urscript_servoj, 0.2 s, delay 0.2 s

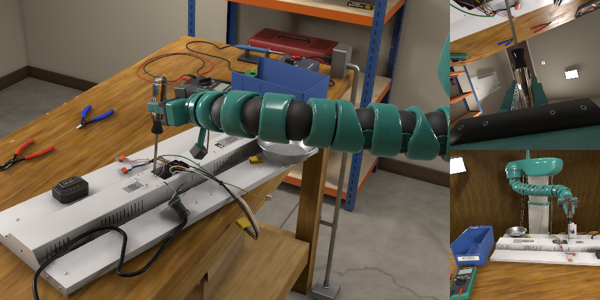R joints -74 29 1 2 -64 -17 71, 561 585 227, 86 43 -27, -43 90 5, 25. Torso joints 695. Camera -632 850 808, 82 -29 -49, -31 -95 3
servoj([-1.2986, 0.5123, 0.0254, 0.0324, -1.1115, -0.2886, 1.2400])
rq_move(196)
set_torso([0.695])

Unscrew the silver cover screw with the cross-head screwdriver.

servoj([-1.3000, 0.5015, 0.0327, 0.0434, -1.0659, -0.2811, 1.1883])
rq_move(254)
